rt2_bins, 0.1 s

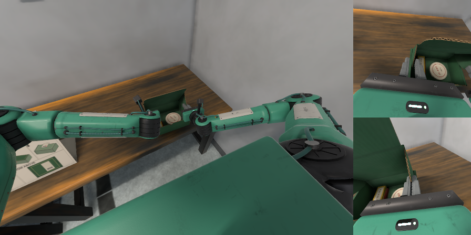R 565 -282 910, 95 -4 -30, -5 -100 -3, 2. L 548 -50 965, 80 -2 -60, -5 -100 -5, 16. Base. Head -24 52. Camera 123 -32 1446, 56 -25 -79, -40 -91 0

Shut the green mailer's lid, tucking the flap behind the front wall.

0 128 128 128 128 128 128 255 127 134 131 137 135 119 218 128 128 128 128 128
